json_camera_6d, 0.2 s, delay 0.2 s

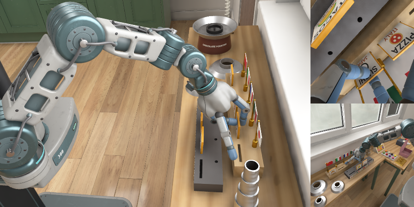R 227 58 898, 55 63 55, 83 -33 -46, 0, tips 0 7 147, 124 0 137, 0 24 158, -129 0 133. Camera 729, -10 -76 -65
{"arm": {"position": [0.227, 0.058, 0.898], "rotation": [0.106, -0.703, 0.703, 0.826, -0.332, -0.456], "gripper": 0.000, "thumb": [0.000, 0.007, 0.147], "index": [0.124, 0.000, 0.137], "middle": [0.000, 0.024, 0.158], "ring": [-0.129, 0.000, 0.133]}}

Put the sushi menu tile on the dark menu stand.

{"arm": {"position": [0.212, 0.028, 0.891], "rotation": [0.113, -0.708, 0.698, 0.820, -0.330, -0.468], "gripper": 0.000, "thumb": [0.000, 0.009, 0.146], "index": [0.126, 0.000, 0.135], "middle": [0.000, 0.015, 0.155], "ring": [-0.129, 0.000, 0.133]}}
